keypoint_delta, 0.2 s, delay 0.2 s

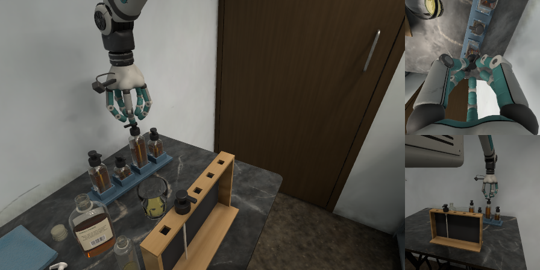R -208 301 599, 0 100 0, -26 0 97, 33, tips 0 -25 147, 23 -7 147, 15 20 147, -14 20 147, -23 -8 146. Base. Camera 518, 0 53 85, 100 0 0

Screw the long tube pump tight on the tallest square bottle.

R500500500539500526463500474t500500500i500500500m500500500r500500500l500500500
